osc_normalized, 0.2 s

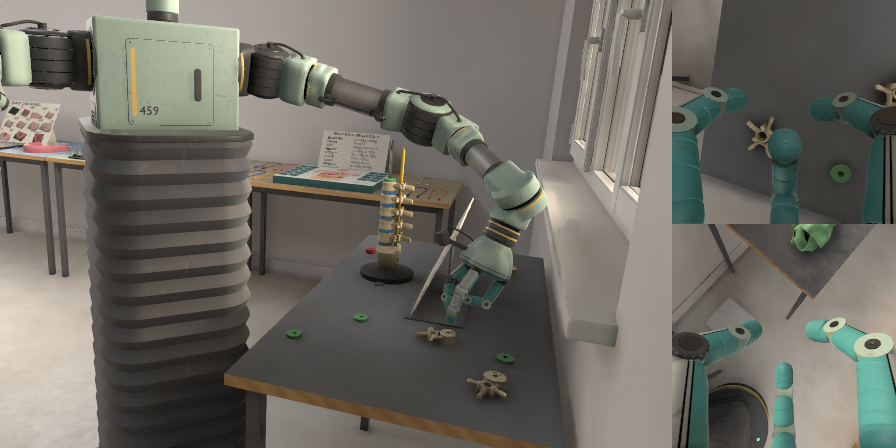R 527 -324 436, 58 -14 -80, -48 -85 -20, 44, tips 0 -30 147, 26 15 147, -26 15 147. L 525 419 122, -6 -38 -92, -100 4 5, 48, tips 0 32 139, 38 -22 146, 18 11 95. Base. Camera 1250 -224 523, -86 45 -25, 45 89 5

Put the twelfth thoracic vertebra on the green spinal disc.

[0.000, 0.000, 0.000, 0.000, 0.000, 0.000, 0.38, 0.000, 0.000, 0.000, 0.000, 0.000, 0.000, 0.000, 0.000, 0.000, 0.036, 0.041, -0.034, -0.014, -0.006, 0.366, 0.32, 0.000, 0.000, 0.000, 0.000, 0.000, 0.000, 0.000, 0.000, 0.000, 0.000, 0.000, 0.000]
